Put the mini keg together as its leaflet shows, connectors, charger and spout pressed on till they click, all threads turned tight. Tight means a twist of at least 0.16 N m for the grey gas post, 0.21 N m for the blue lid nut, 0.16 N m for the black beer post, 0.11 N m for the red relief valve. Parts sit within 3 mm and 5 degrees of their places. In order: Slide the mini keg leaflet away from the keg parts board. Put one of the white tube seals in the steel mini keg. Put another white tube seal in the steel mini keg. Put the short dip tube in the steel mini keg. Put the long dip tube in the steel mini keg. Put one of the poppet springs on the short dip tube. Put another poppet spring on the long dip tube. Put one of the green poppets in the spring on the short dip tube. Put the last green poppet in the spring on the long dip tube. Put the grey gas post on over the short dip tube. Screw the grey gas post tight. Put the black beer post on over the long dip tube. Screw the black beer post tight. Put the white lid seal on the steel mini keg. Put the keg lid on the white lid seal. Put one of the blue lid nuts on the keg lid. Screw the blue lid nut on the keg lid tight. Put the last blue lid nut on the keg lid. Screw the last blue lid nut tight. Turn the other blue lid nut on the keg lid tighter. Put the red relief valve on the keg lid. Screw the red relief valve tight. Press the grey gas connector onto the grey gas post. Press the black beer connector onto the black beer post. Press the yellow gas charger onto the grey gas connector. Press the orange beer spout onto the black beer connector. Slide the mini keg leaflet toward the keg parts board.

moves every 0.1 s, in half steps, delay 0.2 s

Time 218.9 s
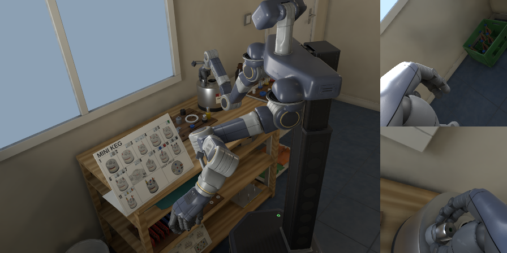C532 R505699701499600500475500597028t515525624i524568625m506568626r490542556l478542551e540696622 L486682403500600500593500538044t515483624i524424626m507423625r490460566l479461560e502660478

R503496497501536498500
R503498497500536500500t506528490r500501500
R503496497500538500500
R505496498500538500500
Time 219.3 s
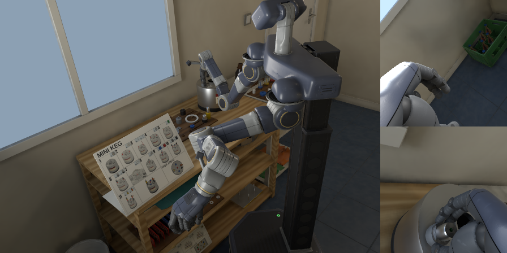C532 R505699701500600500506500600028t512526624i524568625m507568626r490543556l478542551e537695621 L486682403500600500593500538044t515483624i524424626m507423625r490460566l479461560e502660478

R505496498500534500500
R505496498500522500500t510528491i497485496m499485494
hold
hold
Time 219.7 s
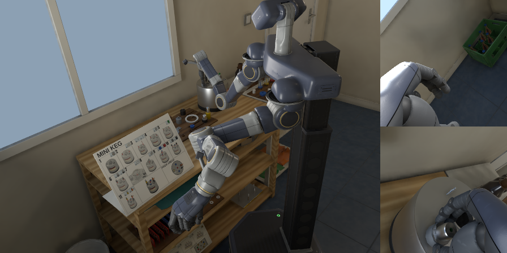C532 R505699701500600500525500597028t511526624i524567625m507569626r490543556l478542551e534693622 L486683403500600500593500538044t515483624i524424626m507423625r490460566l479461560e502660478

hold
Rt506515496i499493498m499492497
Rt499500500i501500500m500499500
Rt500499500i500502500m500502500
Rt500498500i499503500m500503500
Rt500497500i499503500m500504500
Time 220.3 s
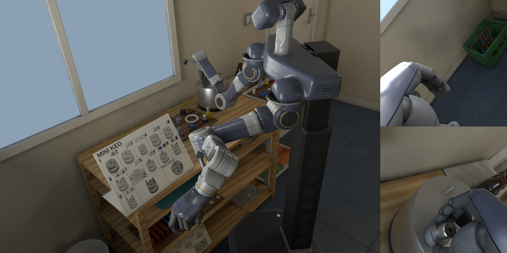C532 R506698701500600500526500597032t511523624i525569626m507570626r490543556l478542551e534693622 L486682403500600500593500537044t515483624i524424626m507423625r490460566l479461560e502660478

Rt501493500i500507500m500507500r500499502l500499501
Rt502493500r500500504l500500503
Rt503496500m499503499r500499504l500499504
Rt503499500
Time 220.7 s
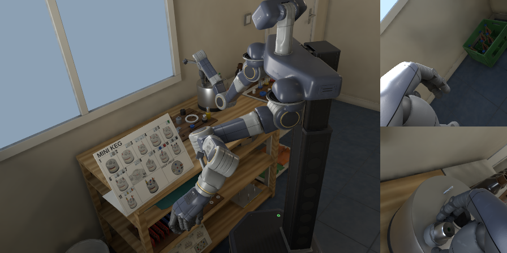C532 R506698701500600500526500597043t512518624i524575626m507576626r490542558l478541552e534693622 L486683403500600500593500537044t515483624i524424626m507423625r490460566l479461560e502660478

Rr500497504l501498504
Ri499500500r500498504
Rr500499505l501499503
R501488498r500500502
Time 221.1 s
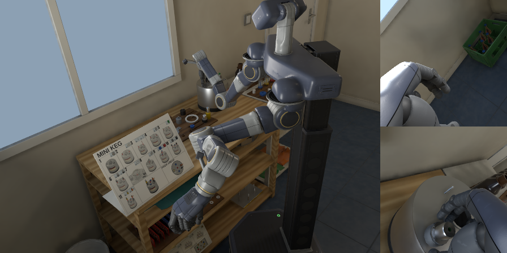C532 R506698701500600500526500597045t515517624i524577626m506577625r490540563l478539557e534693622 L486683403500600500593500538044t515483624i524424626m507423625r490460566l479461560e502660478

R501470498r500500502l500500501e495486515
R501450498
R503434499
R501434487499494497500
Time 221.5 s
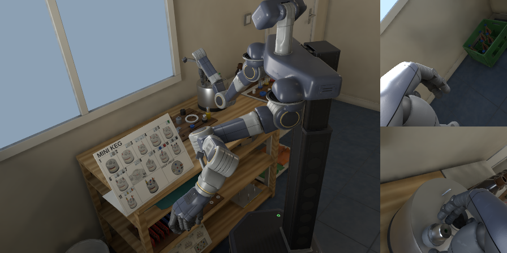C532 R505691701500600500526500597045t515517624i524577626m506577625r490540566l478539559e533690624 L486682403500600500593500538044t515483624i524424626m507423625r490460566l479461560e502660478

R501444470502484492500
R499464455503476488500
R496486447501470487500
R495502445501468487500
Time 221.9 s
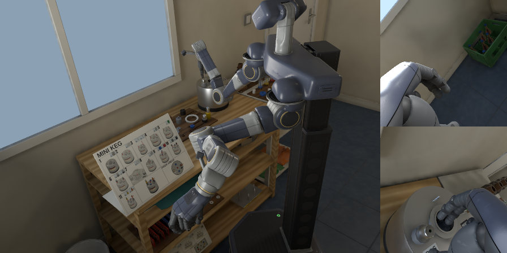C532 R505681695505600502515497599045t515517624i524577626m506577625r490540566l478539559e531687626 L486682403500600500593500538044t515483624i524424626m507423625r490460566l479461560e502660478

R497506444502468486500
R497506444502468486500
R496506446501468487500
R495506443501470487500
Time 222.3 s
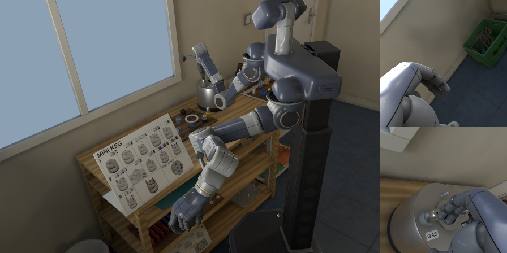C532 R504682683514599506490495599045t515517624i524577626m506577625r490540566l478539559e534693621 L486683403500600500593500538044t515483624i524424626m507423625r490460566l479461560e502660478

R495508443501470487500
R496510446502468486500
R496512446502468486500
R497526444501470487500
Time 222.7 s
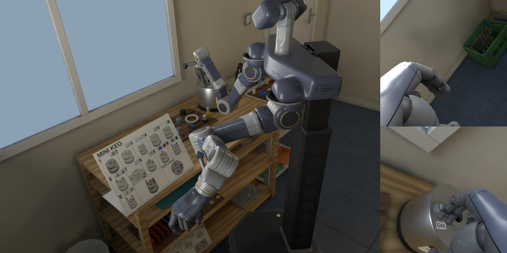C532 R503684671522597513466495594045t515517624i524577626m506577625r490540566l478539559e537698615 L486683403500600500593500538044t515483624i524424626m507423625r490460566l479461560e502660478

R497546444501470487500
R498566451501472487500
R498584462501478489500
R499598473501486494500
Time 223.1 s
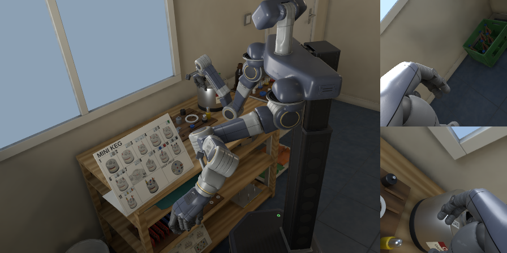C532 R503696659529593521444499583045t515517624i523577626m506577625r490540566l478539559e545705606 L486683403500600500593500538044t515483624i524424626m507423625r490460566l479461560e502660478

R500602485501492498500
R503598493500496500500
R503590497500498500500
R502574501
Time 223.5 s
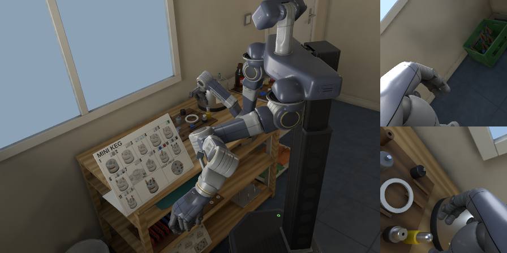C532 R502715656530593523439500580045t515517624i523577626m506577625r490540566l478539559e560710593 L486683403500600500593500538044t515483624i524424626m507423625r490460566l479461560e502660478

R502550501
R502528501
R502514501
R503506499
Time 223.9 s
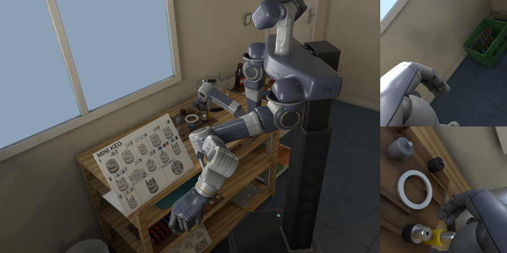C532 R502727656530593523439500579045t515517624i523577626m506577625r490540566l478539559e565711589 L486683403500600500593500538044t515483624i524424626m507423625r490460566l479461560e502660478

hold
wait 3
R502500501
R501500503
hold
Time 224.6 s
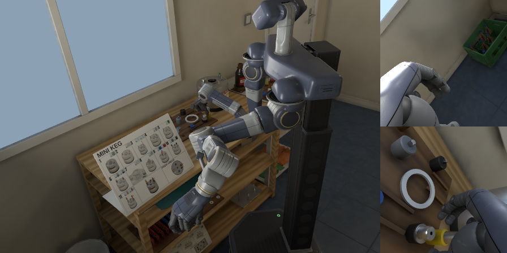C532 R502728656530593523439500579045t515517624i523577626m506577625r490540566l478539559e566711588 L486683403500600500593500538044t515483624i524424626m507423625r490460566l479461560e502660478

R501500503
hold
hold
R501514498500498500500
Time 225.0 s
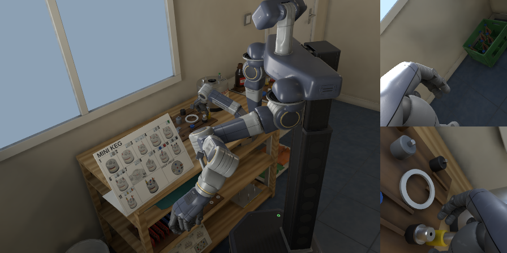C532 R502728656530593523439500579045t515517624i523577626m506577625r490540566l478539559e565711588 L486683403500600500593500538044t515483624i524424626m507423625r490460566l479461560e502660478

R500528496
R500538496
R501542498
R503534499
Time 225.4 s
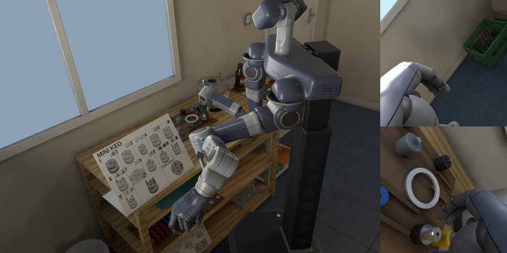C532 R502734655530593523439500579045t515517624i523577626m506577625r490540566l478539559e567711587 L486683403500600500593500538044t515483624i524424626m507423625r490460566l479461560e502660478

R502520501
R502512501
R502508501
hold
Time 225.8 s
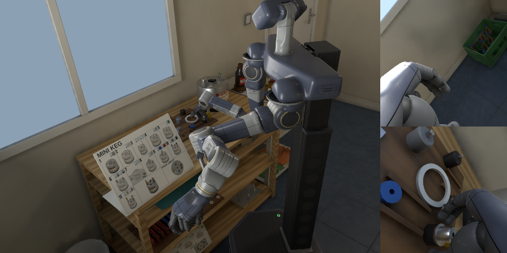C532 R502739655530593523439500579045t515517624i523577626m506577625r490540566l478539559e569711586 L486683403500600500593500538044t515483624i524424626m507423625r490460566l479461560e502660478

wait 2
Rt500505500i500494499m500495500
hold
Rt500505500i500495500m500495500
Rt500504500i500496500m500495500
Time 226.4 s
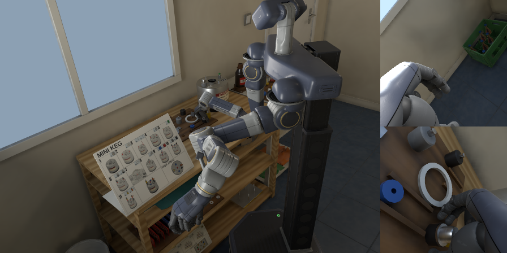C532 R502740656530593523439500579038t515520624i523572625m506573625r490540566l478539559e569711586 L486683403500600500593500538044t515483624i524424626m507423625r490460566l479461560e502660478

Rt500504500i500496500m500495500
Rt500504500i500495500m500495500
Rt500501500i500501500m500499500
Rt501508498i500498499m500497498r500500499
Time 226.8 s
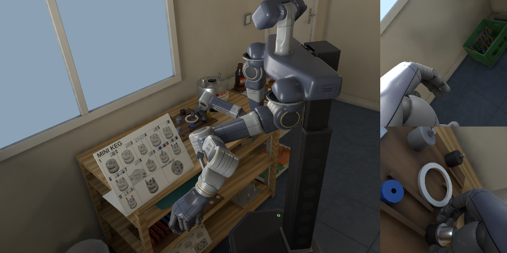C532 R502739656530593523439500579031t515522625i524568626m506569626r490540566l478539559e569711586 L486683403500600500593500538044t515483624i524424626m507423625r490460566l479461560e502660478

Rt501514497i499495499m500495498r500500497l501500497
Rt502517495i499492498m500492497
Rt501516496r500500497
Rt501516496i499491498m499491497r500500497l501501498
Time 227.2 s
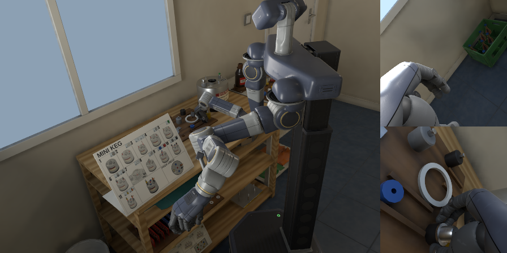C532 R502740655530593523439500579029t515524624i524568625m507569625r490540564l479539557e569711586 L486683403500600500593500538044t515483624i524424626m507423625r490460566l479461560e502660478

Rl501501498
Rr500500497l501501498
Rr500500497l500500498
R503488499
R503468499r500501497l500500498
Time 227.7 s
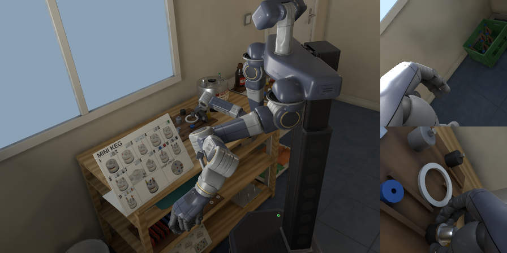C532 R502739655530593523439500579029t515524624i524568625m506568625r490540559l479540553e569711586 L486683403500600500593500538044t515483624i524424626m507423625r490460566l479461560e502660478

R502442501
R502416501
R503400503r500501499l500501499
R505396509500498500500e457494546
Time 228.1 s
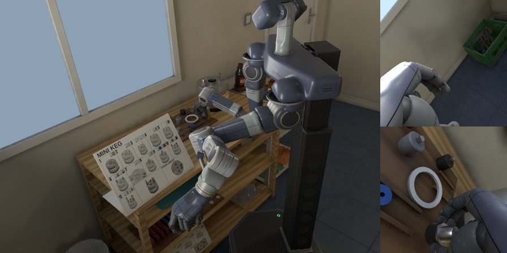C532 R502725656529593523438500579029t515524624i524568625m506568625r490541557l479540552e566711588 L486683403500600500593500538044t515483624i524424626m507423625r490460566l479461560e502660478

R509398519498494499500
R518402533498490499500r499502499l500501500
R525410547500486500500
R529422562500482500500
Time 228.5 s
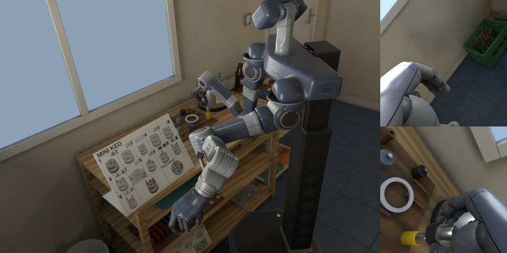C532 R504706660528593524435500576029t515524624i524568625m506568625r490542556l478541551e556709599 L486683403500600500593500538044t515483624i524424626m507423625r490460566l479461560e502660478

R535436573500480500500
R539450582500476500500
R543462588500474500500
R543470593500474500500
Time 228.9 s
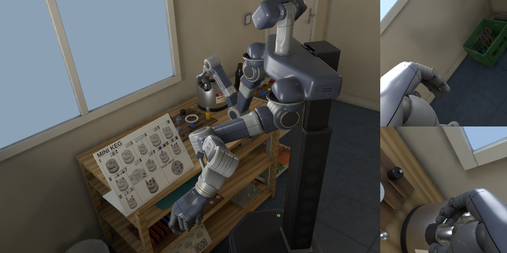C532 R510691675524593528424500565029t515524624i524568625m506568625r490543556l478542551e549704612 L486683403500600500593500538044t515483624i524424626m507423625r490460566l479461560e502660478

R543476593502474501500
R545478593502472501500
R545478593502472501500
R545478593502472501500
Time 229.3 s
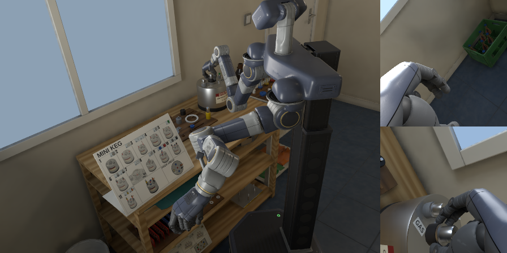C532 R519686696518593533412500548029t515524624i524568625m506568625r490543556l478542551e549697626 L486683403500600500593500538044t515483624i524424626m507423625r490460566l479461560e502660478

R546478592500472500500t500516496
R544478591500474500500
R539490582502476501500
R533510563502480501500
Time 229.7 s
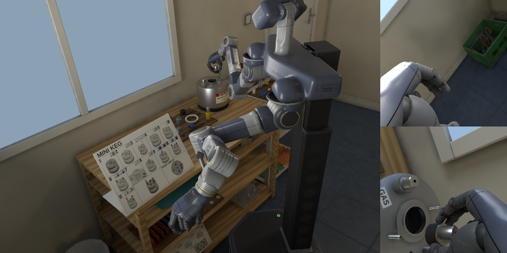C532 R528682717511593535404501529029t514524624i524568625m506568625r490543556l478542551e553685641 L486682403500600500593500537044t515483624i524424626m507423625r490460566l479461560e502660478

R522522539502488501500
R510524516
R502518501
R499512497
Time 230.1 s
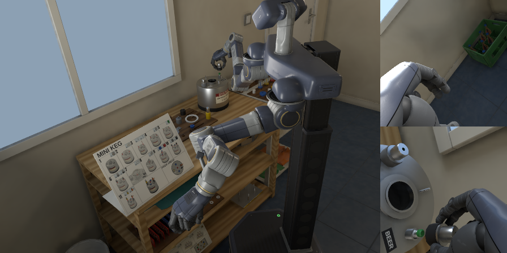C532 R533685727507593536402500519029t514524624i524568625m506568625r490543556l478542551e557680645 L486682403500600500593500538044t515483624i524424626m507423625r490460566l479461560e502660478

hold
R503500497
hold
hold
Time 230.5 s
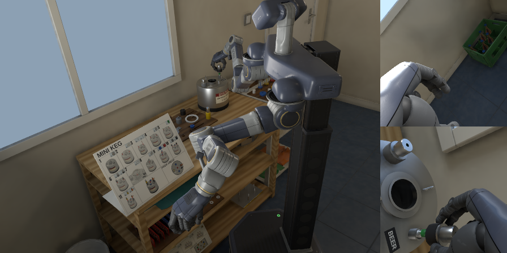C532 R532687727507593537402500519029t514524624i524568625m506568625r490543556l478542551e557681645 L486682403500600500593500538044t515483624i524424626m507423625r490460566l479461560e502660478

R501498498
R501504498499500502500
R502514496497498503500
R502524496
R503528497497500501500
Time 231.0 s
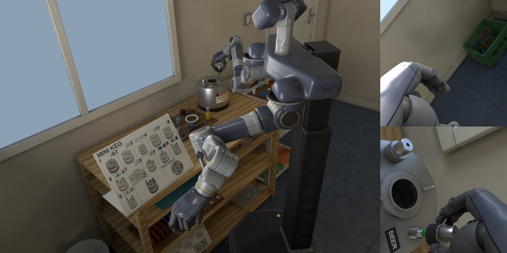C532 R532689727506593536402499519029t514524624i524568625m506568625r490543556l478542551e557682644 L486682403500600500593500538044t515483624i524424626m507423625r490460566l479461560e502660478

R503526499
R501518498
R502514496
R502518496
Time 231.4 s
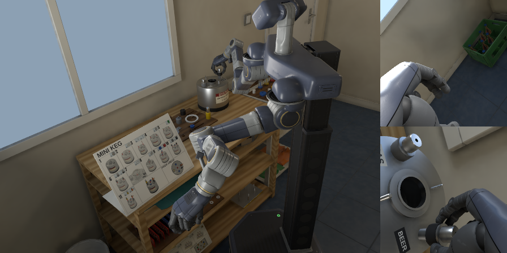C532 R532694727506594534402499519029t514524624i524568625m506568625r490543556l478542551e557684643 L486682403500600500593500538044t515483624i524424626m507423625r490460566l479461560e502660478

R503518499
R503510499
R503504499
hold
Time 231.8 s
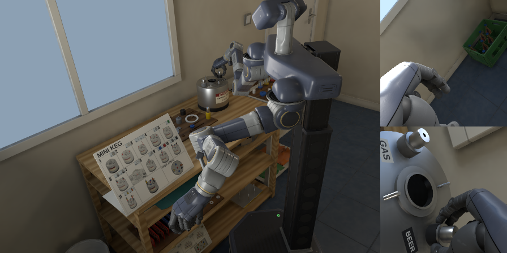C532 R532698727506594534402499519029t514524624i524567625m506568625r490543556l478542551e557685641 L486682403500600500593500538044t515483624i524424626m507423625r490460566l479461560e502660478

hold
R503502503488506503500
R502502505474510508500
R503502508470510508500
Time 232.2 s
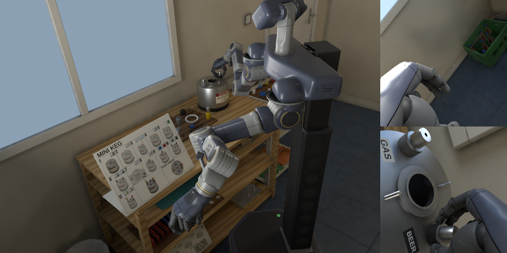C532 R532698727505594534402499519029t514524624i524567625m506568625r490543556l478542551e557684642 L486683403500600500593500538044t515483624i524424626m507423625r490460566l479461560e502660478

R503502508468506507500t503517496m500492498
R505502509468506507500
R504502506471512506500
R503502503480544504500
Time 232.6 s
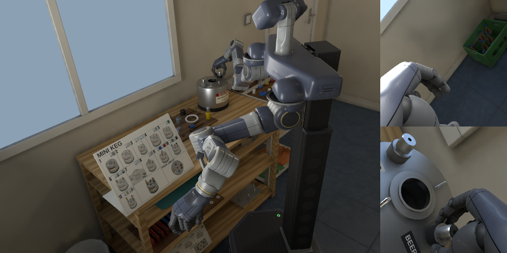C532 R532698727502599512403499525029t514524624i524567625m506568625r490543556l478542551e558675649 L486683403500600500593500538044t515483624i524424626m507423625r490460566l479461560e502660478

R504504502493580501500
R503504499500600500500
R503502499500608500500
R503504499499610502500
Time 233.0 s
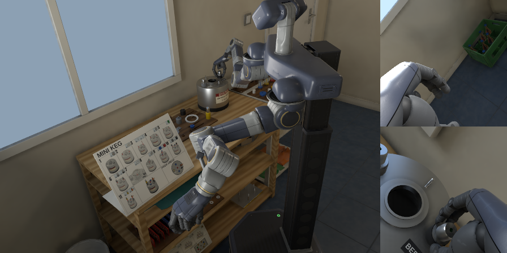C532 R533698728500600500422500562029t514524624i524567625m506568625r490543556l478542551e554682644 L486682403500600500593500538044t515483624i524424626m507423625r490460566l479461560e502660478

R503504499500610500500
R503502499500610500500e465508480
R503502499500610500500
R503502499500610500500
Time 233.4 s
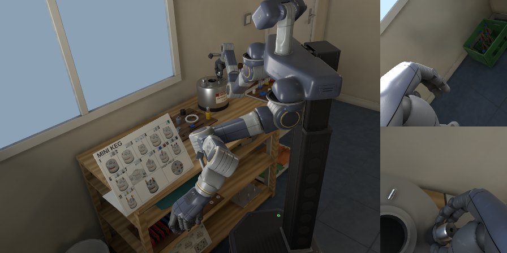C532 R532698728499600500502500600028t514524624i524567625m506568625r490543556l478542551e546687637 L486683403500600500593500538044t515483624i524424626m507423625r490460566l479461560e502660478

R503502499498610499500
R501502498499604497500
R501502498501598498500t504517496
R501502498501576498500
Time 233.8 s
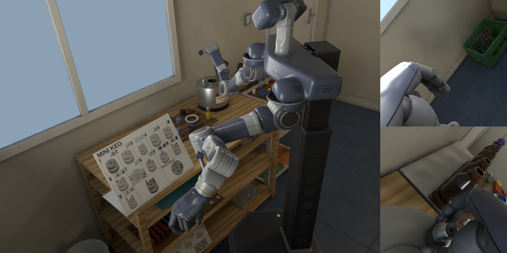C532 R533698728500600500573500568028t514524624i524567625m506568625r490543556l478542551e537677641 L486683403500600500593500537044t515483624i524424626m507423625r490460566l479461560e502660478

R502500496500538500500
hold
hold
R503502499t503513497i498493498m500494498
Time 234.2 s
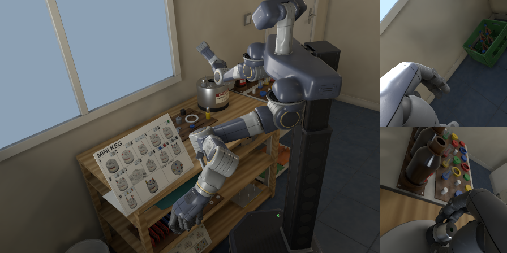C532 R533698728500600500592500539028t515524624i524567625m506568625r490543556l478542551e534668645 L486682403500600500593500537044t515483624i524424626m507423625r490460566l479461560e502660478

R503502499500496500500t501505499i499497499m500497499
R501502498500494500500t500499500i500501500m500501500
R501502498500486500500t500498500i500502500m500502500
R501502498499454502500t500497500i500503500m500503500
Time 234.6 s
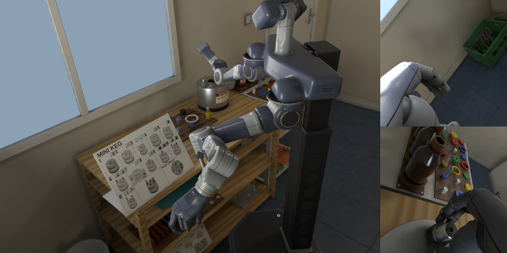C532 R533698728500600500591500541030t515524624i524568625m506568625r490543556l478542551e534668645 L486683403500600500593500538044t515483624i524424626m507423625r490460566l479461560e502660478

R503500499499422502500t500496500i500504500m500504500
R503498497500402500500t500496500i500505500m500504500r500499502l500500502
R503496497500394500500t500498500r500498506l501498505e544560472
R503496497502392501500r500499504l500498503
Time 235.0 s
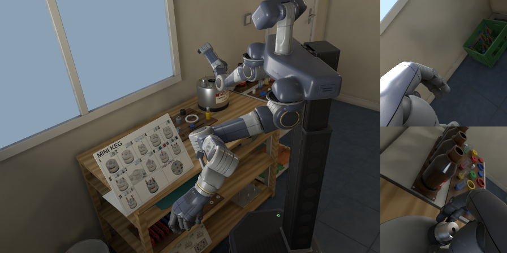C532 R532699728500600499559501581039t515519624i524573625m506573625r490543556l478542552e539681638 L486682403500600500593500538044t515483624i524424626m507423625r490460566l479461560e502660478

R503498499502390501500l501498505
R503498499500390500500m501501500r501498503
R503498499500390500500r501498504l501499504
R503498499499390502500l500500502
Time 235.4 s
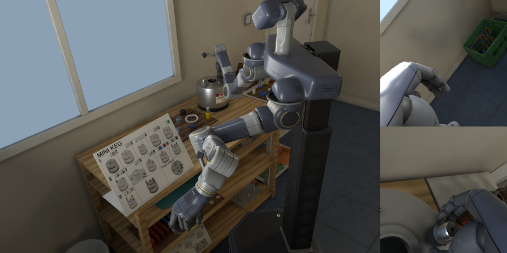C532 R532699727501600500480501598041t515519624i524575625m506575625r490541561l479539557e548687637 L486682403500600500593500538044t515483624i524424626m507423625r490460566l479461560e502660478

R503498499499390502500r500500502
R503496499501394503500
R503496499499402502500r499501501
R503496499499422502500
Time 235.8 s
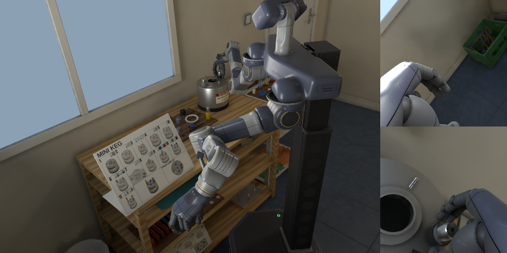C532 R532699728501600500421501561042t515519624i524575625m507575625r491539565l478539559e556678647 L486682403500600500593500538044t515483624i524424626m507423625r490460566l479461560e502660478

R502496496499458502500
hold
R502498496
hold
